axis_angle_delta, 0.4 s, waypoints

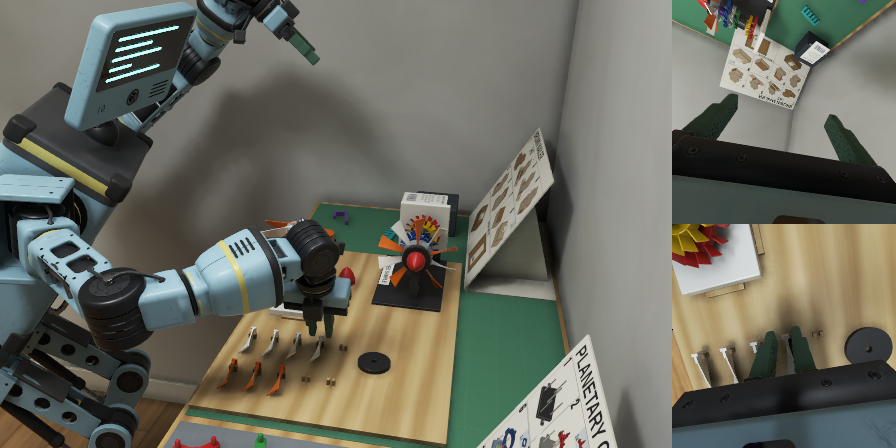R 590 -381 844, 10 33 -94, 95 -30 0, 19. L 603 48 1267, 71 0 -71, 0 100 0, 110. Base. Camera 493 -1432 1503, 11 91 -39, 99 -11 2

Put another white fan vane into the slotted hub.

right position: 0.0 0.2 -0.6; rotation: 0.48 -0.48 -0.74 0.4
left position: 0.0 0.1 0.0
base: 0.0 0.0 0.0
